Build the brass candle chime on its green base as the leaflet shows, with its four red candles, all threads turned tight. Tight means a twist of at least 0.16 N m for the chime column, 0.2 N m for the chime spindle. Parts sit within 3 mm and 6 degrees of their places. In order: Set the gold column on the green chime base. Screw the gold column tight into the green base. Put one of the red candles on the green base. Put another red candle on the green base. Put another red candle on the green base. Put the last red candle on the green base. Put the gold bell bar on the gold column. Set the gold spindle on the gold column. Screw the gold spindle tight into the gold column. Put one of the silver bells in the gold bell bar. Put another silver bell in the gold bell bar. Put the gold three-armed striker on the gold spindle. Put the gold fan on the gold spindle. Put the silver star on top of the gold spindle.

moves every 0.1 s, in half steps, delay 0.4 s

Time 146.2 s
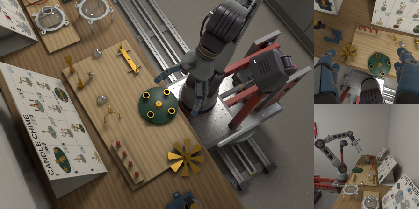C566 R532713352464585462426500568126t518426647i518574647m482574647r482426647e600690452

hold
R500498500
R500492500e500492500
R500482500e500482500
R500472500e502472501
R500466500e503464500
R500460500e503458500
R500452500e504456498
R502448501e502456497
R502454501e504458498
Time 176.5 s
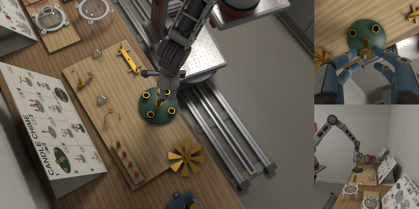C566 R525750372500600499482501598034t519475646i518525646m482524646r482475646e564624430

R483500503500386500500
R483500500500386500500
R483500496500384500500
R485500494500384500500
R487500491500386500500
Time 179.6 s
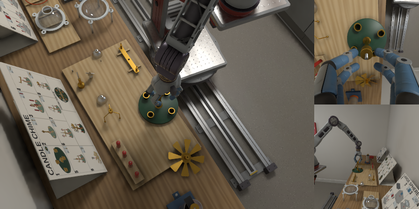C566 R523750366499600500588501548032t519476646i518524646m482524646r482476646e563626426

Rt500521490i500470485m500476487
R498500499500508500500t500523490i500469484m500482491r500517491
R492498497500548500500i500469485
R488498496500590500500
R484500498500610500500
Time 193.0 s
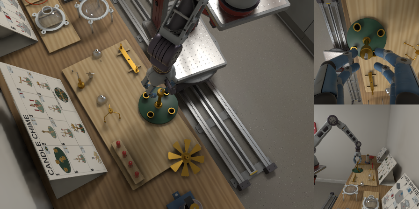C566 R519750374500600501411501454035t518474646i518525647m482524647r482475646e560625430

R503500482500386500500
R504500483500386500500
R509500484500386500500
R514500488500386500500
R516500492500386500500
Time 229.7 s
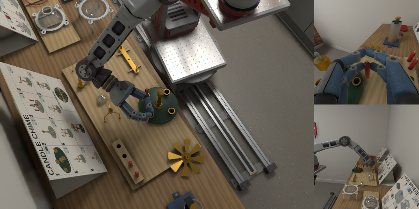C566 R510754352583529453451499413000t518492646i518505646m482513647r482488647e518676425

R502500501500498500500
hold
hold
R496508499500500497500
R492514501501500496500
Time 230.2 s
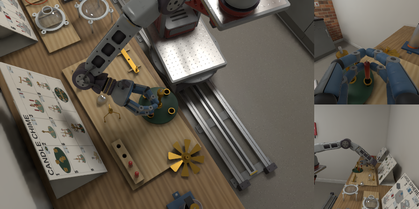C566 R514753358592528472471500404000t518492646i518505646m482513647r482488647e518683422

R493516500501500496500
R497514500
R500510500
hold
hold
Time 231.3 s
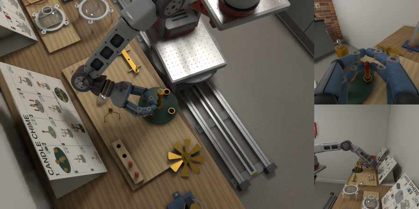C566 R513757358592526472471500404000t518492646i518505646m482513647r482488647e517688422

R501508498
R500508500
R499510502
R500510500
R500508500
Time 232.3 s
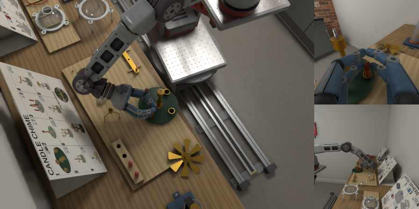C566 R513762358593526472471500404000t518492646i518505646m482513647r482488647e516692421

Rt500495501i500505500m500499499r500500499
Rt500489500i500512500m500505499r500494499
Rt500488500i500514500m500507499r500492499
Ri500511501m500507500r500492500
Rr500496500
Rm500502500
hold
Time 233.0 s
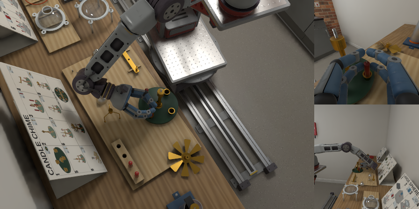C566 R513762358592526472471500404005t518488646i518509646m482514646r482486647e516693421

Ri500501500
hold
hold
hold
hold
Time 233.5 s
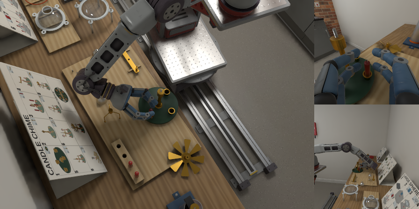C566 R513762358592526472471500404024t518480646i518520647m482521646r482480646e516693421

R500478500
R500456497500504500500
R493450483500518503500
R487462464502536504500
R479478436504554505500
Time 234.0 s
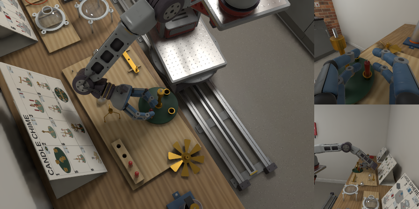C566 R513762358593526472471500404025t518480646i518521647m482521646r482480646e516693421

R472492411504566508500
R469500399506570509500
R468500396507572507500
R468500396508574506500
R471500399509572504500
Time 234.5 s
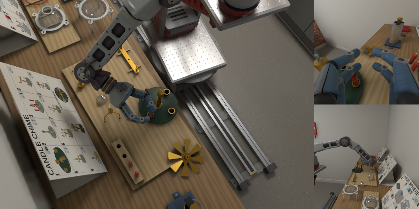C566 R509752346579530446443501418025t518479646i518521647m482521646r482480646e518678424

R473504407508568503500
R477508422508560503500
R488516452506546502500
R496522478503532502500
R497518493503516502500
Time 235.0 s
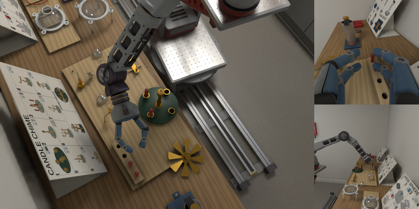C566 R499752318529537412405501469025t518479646i518521647m482521646r482480646e529664420

R501508498502506501500
R500500500
hold
R498502499
R501518498
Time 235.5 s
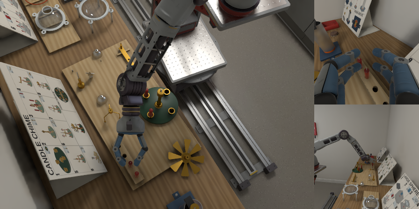C566 R496756309501541409400500499025t518479646i518521647m482521646r482480646e537661413

R501534498
R501538498498498499500
R502532501
R502520501
hold
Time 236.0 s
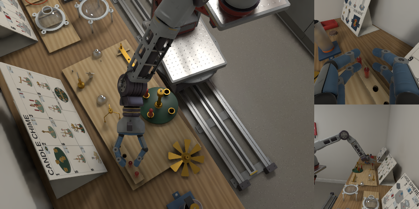C566 R496759309501541409400500499025t518479646i518521647m482521646r482480646e537662412

hold
Rt500501500i500498499r500501500
Rt500504500i500494499m500496500r500504500
Ri500495500
Rt500504500i500496500r500504500
Rt500504500i500496500m500496500r500505500
Rt500504500i500495500
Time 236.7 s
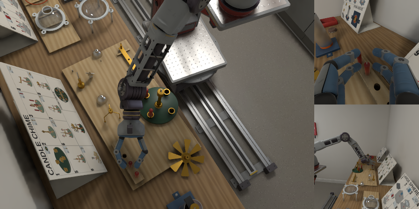C566 R497764308502540409400501498025t518480646i518520647m482521646r482480646e535667411

Rt500504500m500496500r500505500
Rt500504500i500496500m500496500r500505500
Rt500504500i500495500m500496500r500505500
Rt500504500m500501500r500500499
Rt500504500i500495500r500499499
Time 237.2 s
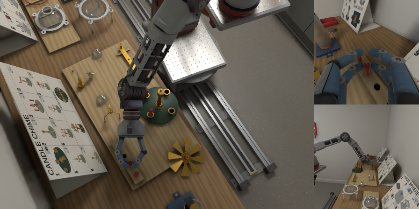C566 R497764308502540409400501498011t518486646i518514646m482516646r482486646e535667411

Rt500504500i500495500
Rt500502500i500499500m500499500r500501500
Rt500503498i500495497m500493498r500507498
Rt500503498
hold
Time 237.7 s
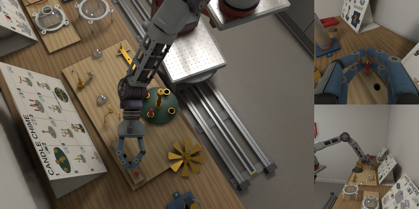C566 R497764308502540409400501498000t518492646i518507647m482516647r482487647e535667411

Ri500495498
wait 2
R500476500
R500448500
R500426500
R500412500500498500500
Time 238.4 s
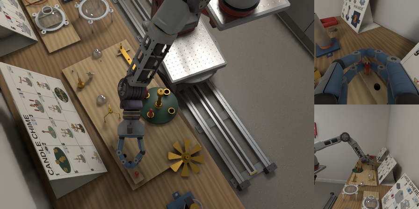C566 R497764308502541409400501498000t518493646i518506646m482515646r482488646e535667411

R502390501500496500500
R503378510500494500500t500502499i500496498
R518386537500492500500
R530406568500492500500
R542440596500492500500
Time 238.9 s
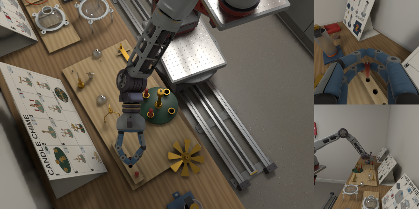C566 R497747309502540408400500498000t518493646i518506646m482515646r482488646e539657414

R550472612500492500500
R555492620500492500500
R555498620
R554500621501494498500
R555502620503492500500i500496499
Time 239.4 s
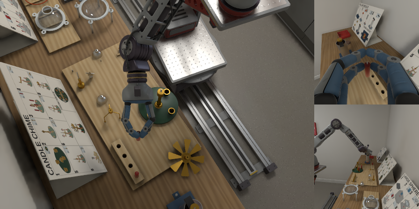C566 R504723326508540409400500492000t518493646i518506646m482515646r482488646e546635429

R554508621502492501500t500502499
R554514617500492500500
R546530601500492500500
R535548579500492500500
R523568551
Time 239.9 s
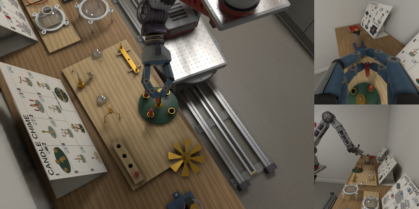C566 R519722358512541410401500486000t518493646i518506646m482515646r482488646e553620446

R514580529500494500500
R505588513
R499586504502496501500
R500572500
R500550500500498500500
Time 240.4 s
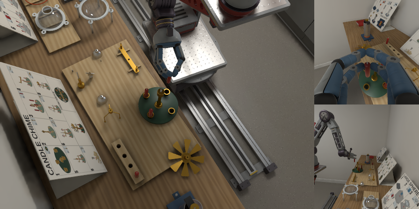C566 R529734380517541410402500481000t518493646i518506646m482515646r482488646e549620454

R500526500500498500500
hold
hold
hold
hold
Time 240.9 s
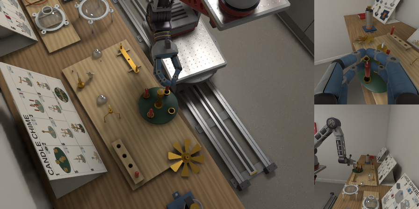C566 R529753381520541411402499478000t518493646i518506646m482515646r482488646e533634447

R502508504498500499500
R503514510496500499500
R503518507
R500516503
hold
hold
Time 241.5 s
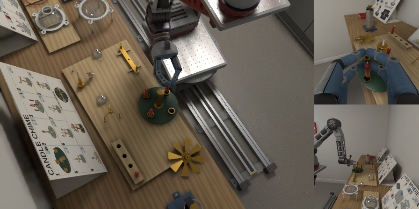C566 R529754381520540411403499477000t518493646i518506646m482515646r482488646e532636446

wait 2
R500502500
R500506500
R500510500
R500512500
R500510500i500497498
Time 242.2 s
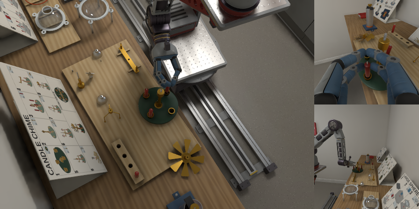C566 R529757382520539410403499477000t518493646i518506646m482515646r482488646e529639446

R500510500
R500510500
R500510500
R500510500
R500510500
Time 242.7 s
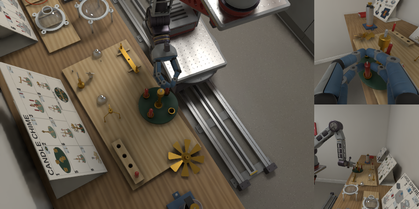C566 R529759382520539410403499477000t518493646i518506646m482515646r482488646e528641445

R500508500
hold
hold
hold
Rt500501499i500498499m500495498r500504498
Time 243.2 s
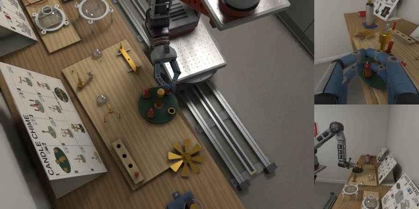C566 R529762382520539410403499477000t518493646i518506646m482515646r482488646e526644444

Rt500495500i500505500m500500499r500499499
Rt500488501i500513501m500504500r500493500
Rt500487501i500514501m500506500r500492500
Ri500511501r500492501
Rt500497500i500505500r500496500
Rr500498500
hold
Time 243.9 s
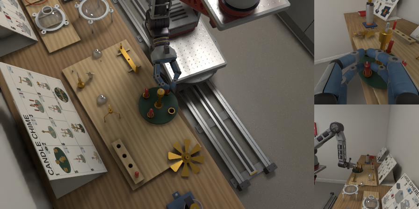C566 R529762382520539410403499477006t518488646i518510646m482515646r482486646e526644444

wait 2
R500476500
R500448500500502500500
R502424501500506500500
R499410494500512500500
R492404470500520500500
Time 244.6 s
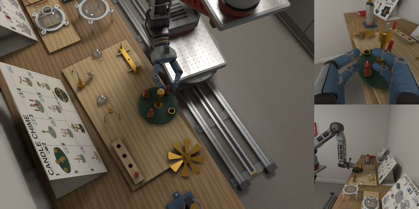C566 R529762382520539410403499477024t518480647i518520646m482520646r482479646e526644444

R481412437500524500500
R471442406500524500500
R463472386500524500500
R460492376501524498500
R459498375500524500500
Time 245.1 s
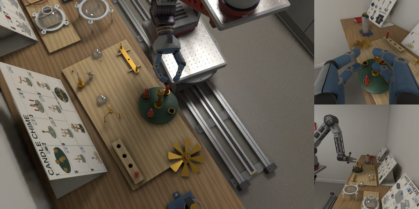C566 R528742380512539409401499487024t518480647i518520646m482520646r482479646e542626449

R457502374500522500500
R459504375500522500500
R459504375500524500500
R460504376500524500500
R461510379500524503500
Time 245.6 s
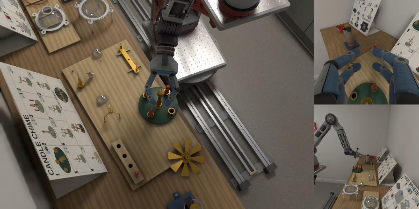C566 R518733349492540409400500509024t518480647i518520646m482520646r482479646e553625437

R461520386500524503500
R468540406500522500500
R477556432500520500500
R488574462502520501500
R495582487502518501500
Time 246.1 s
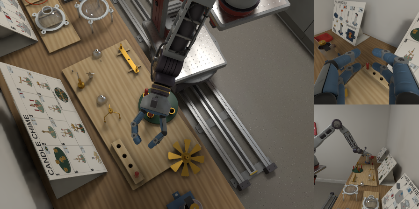C566 R507734316474540412404500529024t518480647i518520646m482520646r482479646e557635419

R498574499499512502500
R499554502499508502500
R500530500
R500510500502502501500
hold
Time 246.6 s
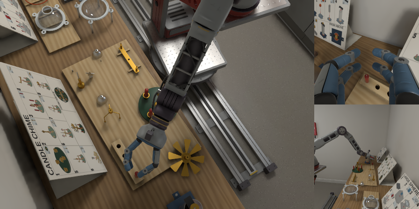C566 R502749300458541419411500546024t518480647i518520646m482520646r482479646e557652405

hold
R506522499498500499500
R508540499497500498500
R506544499
R502532501
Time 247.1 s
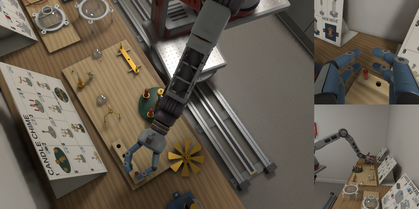C566 R501756300455540420413500549024t518480647i518520646m482520646r482479646e557657401

R500520500
hold
hold
Rt500502500i500499500m500499500r500501500
Rt500505500i500495500m500496500r500504500
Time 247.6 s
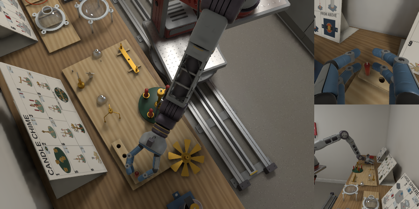C566 R503764300455540420413501549024t518480647i518520646m482520646r482479646e556663399

hold
Rt500505500i500495500m500496500r500504500
Rt500505500i500495500m500496500r500504500
Rt500505500i500495500m500496500r500504500
Rt500505500i500495500m500496500r500504500
Rt500505500i500495500m500496500r500504500
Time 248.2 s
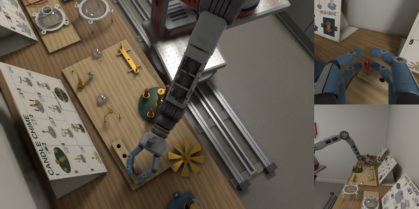C566 R503765300455539420413501549016t518484647i518516647m482517646r482482646e556664398

Rt500505500i500495500m500501500r500499500
Rt500505500i500495500m500501500r500499500
Rt500502500i500497500m500499500r500501500
Rt500503498i500495497m500492498r500508498
Rt500507497i500490495m500487496r500513496
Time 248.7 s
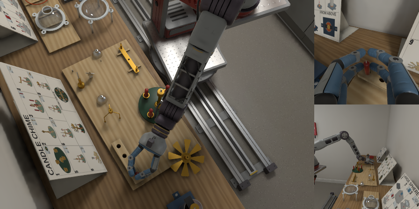C566 R503765300455539420413501549002t518492647i518510647m482514647r482486647e556664398

Rt500504498i500494497m500492497r500508497
Rt500503499i500496498m500494498r500506498
hold
hold
R500476500
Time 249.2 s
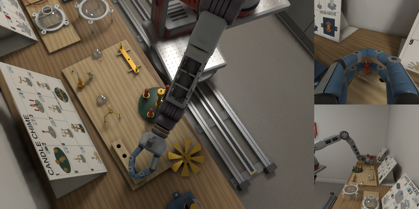C566 R503765300455539420413501549000t518495646i518507646m482512647r482487647e556664398

R502454504500502500500
R515454530500510500500t500502499
R533472560500520500500
R548482591502530501500
R557490607502536501500
R560494616502540501500
R560496619503540500500
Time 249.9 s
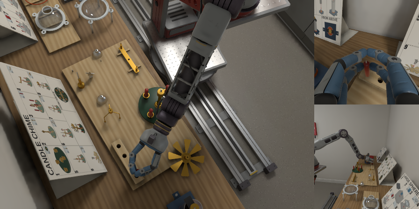C566 R504758303453540421414501552000t518495646i518507646m482513647r482487647e558657401

R561496617503540500500
R560494616500540500500
R557496609502538501500
R551496598502536501500
R538496574502528501500
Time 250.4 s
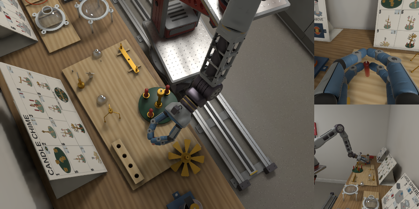C566 R518755331431540440434501575000t518494646i518507646m482513647r482487647e573643404

R524498549500518500500
R513500524500510500500i500496499
hold
hold
R500500500i500496498
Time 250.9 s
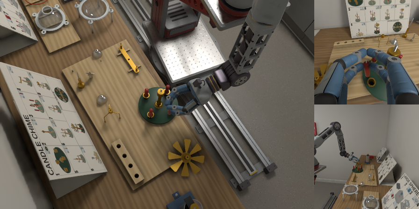C566 R531754359416541464461501592000t518494646i518507646m482513647r482487647e587637405

hold
R504504501498500503500
R507508500495500507500
R506514499495500507500
R502518501
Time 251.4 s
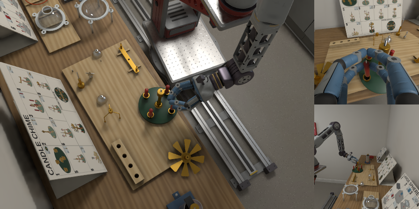C566 R533754362415541467465501594000t518494646i518507646m482513647r482487647e589637405

R500514500
hold
R500500500
hold
hold
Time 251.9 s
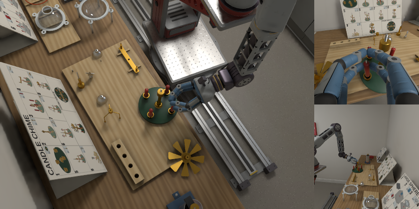C566 R534757362413536466465502594000t518494646i518507646m482513647r482487647e590641401

R500504500
R500508500t500502499
R500510500
R500510500
R500510500i500497499
R500510500
R500510500
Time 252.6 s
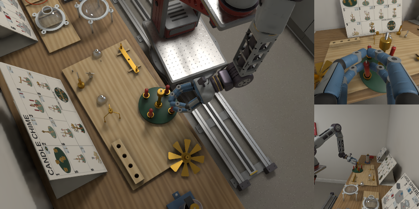C566 R534758362413536466465502594000t518494646i518507646m482513647r482487647e590643400

R500510500
R500510500
R500510500
hold
hold
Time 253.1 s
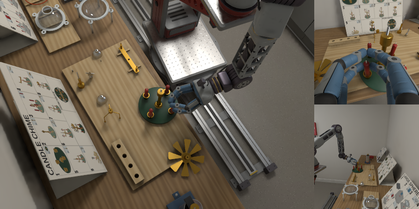C566 R534760362413536466465502594000t518494646i518507646m482513647r482487647e590645398

hold
Rt500500499i500498499m500495498r500505498
Rt500494500i500505500m500500499r500500499
Rt500487500i500512500m500506499r500495499
Rt500486501i500514501m500508500r500493500
Rt500490500r500493500
Rt500496500i500505500r500496500
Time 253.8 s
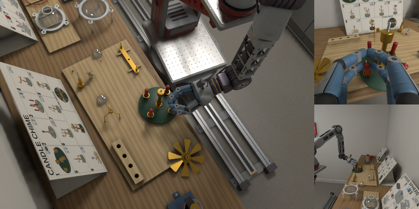C566 R534762362413536466465502594000t518494646i518507646m482513647r482487647e590647397

Ri500501500r500499500
hold
Rt500501500
hold
hold
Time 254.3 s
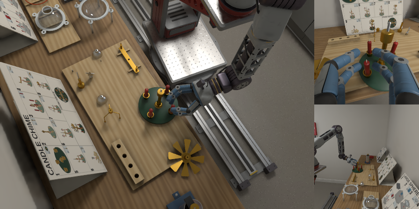C566 R534762362413536466465502594025t518479647i518521647m482520646r482480646e590647397

R500476500
R500446500500498497500t500498500i500502500m500502500r500498500
R498418503501484491500t500497500r500497500
R491404509509470484500i500502500m500502500
R468406538519460479500
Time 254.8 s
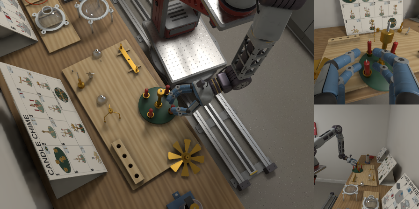C566 R534762362413536466465502594025t518480647i518520647m482521647r482480646e590647397

R444422568527454480500i500501500
R426452594534458483500
R420478605540466489500
R418494609542470493500
R418496609542472496500
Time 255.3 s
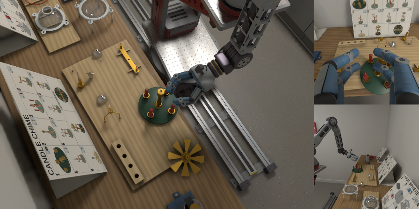C566 R531742365425547454447500585029t518477647i518522647m482523647r482477646e585622422

R416500607547470499500
R419504604552466500500
R425516592556460498500
R437528578556456493500
R455536554546460491500
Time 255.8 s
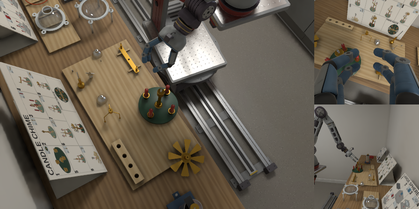C566 R511736393446571454422480560030t518477647i518523647m482523647r482477646e574609455

R471536534533466489500
R479538522525470489500
R484546516526466487500
R490566507529456479500
R493580503530450475500
